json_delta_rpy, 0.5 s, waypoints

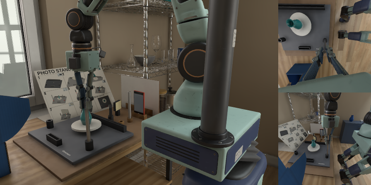R 381 138 951, 0 0 -100, -96 -27 -1, 13. Base. Camera -255 569 1189, 64 -72 -26, -75 -66 -1

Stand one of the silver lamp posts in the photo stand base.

{"arm": {"position": {"x": 0.0, "y": 0.2, "z": -13.2}, "rotation": {"roll": 0.0, "pitch": -0.1, "yaw": 0.0}, "grip": 0.00}}
